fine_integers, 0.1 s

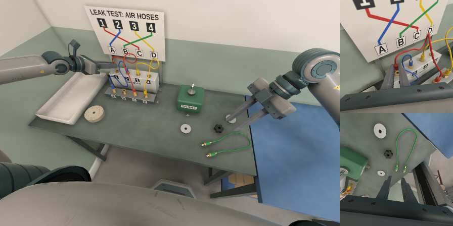R 416 -167 983, -22 43 -87, -89 -45 0, 34. L 680 449 970, 78 -36 -51, -41 -91 0, 15. Camera 125 16 1402, 57 12 -82, 20 -98 0
41585,-16668,98304,-23954,14699,6187,3392,67983,44923,96966,25018,-5461,14307,1460

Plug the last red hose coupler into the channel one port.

41611,-16668,98295,-23943,14693,6199,3392,67987,44786,96987,25017,-5448,14293,0
